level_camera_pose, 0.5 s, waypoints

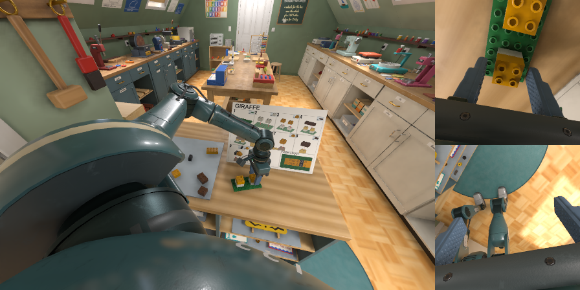R 437 255 -65, 0 100 0, 64 0 -77, 110. L 162 527 388, 0 100 0, -16 0 99, 50. Base. Head 50 41. Camera 571, 0 66 75, 100 0 0
R609564234500600500564500423110 L540632347500600500484500599050 B500500500 E500500

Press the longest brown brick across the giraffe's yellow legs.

L537625349500600500480500598050 E499500
